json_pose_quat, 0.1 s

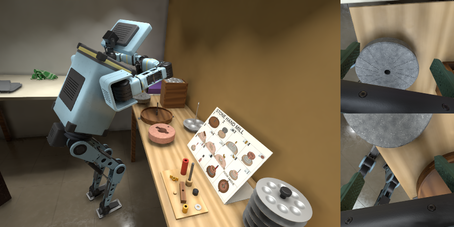R 406 90 950, -1 0 -100, 77 -63 0, 110. L 535 233 955, 1 -1 -100, 76 -64 1, 110. Base. Camera -388 -1089 1476, 63 63 -45, 74 -66 11
{"right": {"position": [0.406, 0.090, 0.950], "rotation": [0.001, -0.904, -0.428, 0.004], "gripper": 0.110}, "left": {"position": [0.535, 0.233, 0.955], "rotation": [0.004, 0.907, 0.421, 0.001], "gripper": 0.110}, "base": [0.000, 0.000, 0.000]}

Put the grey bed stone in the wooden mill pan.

{"right": {"position": [0.408, 0.092, 0.927]}, "left": {"position": [0.532, 0.231, 0.931], "rotation": [0.004, 0.907, 0.422, 0.001]}}
